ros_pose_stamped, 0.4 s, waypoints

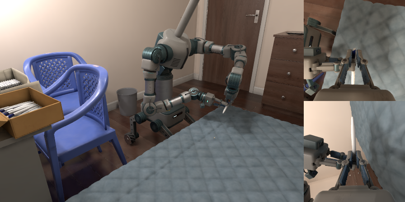R 529 16 119, 96 23 -18, -21 8 -98, 9. L 536 47 132, -26 42 -87, 96 24 -17, 12. Base. Camera 1068 -1167 691, -65 64 -40, 71 71 -2
right_pose: {position: {x: 0.5293, y: 0.0163, z: 0.1186}, orientation: {x: -0.572, y: 0.513, z: -0.362, w: 0.528}}
right_gripper: {position: 0.0089}
left_pose: {position: {x: 0.5361, y: 0.0466, z: 0.1315}, orientation: {x: -0.610, y: -0.750, z: -0.085, w: 0.242}}
left_gripper: {position: 0.0124}
base: {forward: 0.0000, left: 0.0000, turn_left: 0.000}

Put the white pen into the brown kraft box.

right_pose: {position: {x: 0.5291, y: 0.0172, z: 0.1195}, orientation: {x: -0.572, y: 0.512, z: -0.360, w: 0.530}}
right_gripper: {position: 0.0000}
left_pose: {position: {x: 0.5357, y: 0.0523, z: 0.1322}, orientation: {x: -0.616, y: -0.746, z: -0.087, w: 0.239}}
left_gripper: {position: 0.0000}
base: {forward: -0.0006, left: -0.0006, turn_left: 0.001}
